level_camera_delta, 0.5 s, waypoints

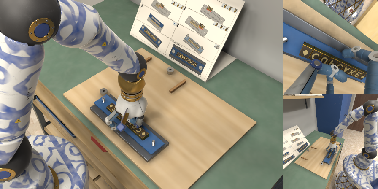R -50 744 580, -5 100 4, -69 -7 72, 50, tips 0 25 103, 32 17 132, -33 16 132. Base. Camera 778, -2 72 69, 100 2 0

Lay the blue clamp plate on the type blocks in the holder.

R500499500500500500524t500502503i515510503m485510503 B500500500
